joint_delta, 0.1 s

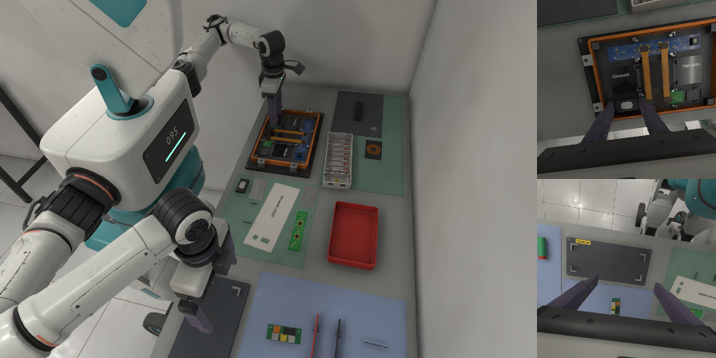R joints 133 63 -111 124 -65 94 -123, 343 -261 906, 1 1 -100, -3 100 1, 128. L joints 94 96 -81 134 -81 99 40, 278 382 831, 0 0 -100, 3 -100 0, 57. Torso joints 210. Base. Camera 545 -468 1519, -23 62 -75, 96 28 -6

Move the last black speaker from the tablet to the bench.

L499501500500499499499460 B500500500
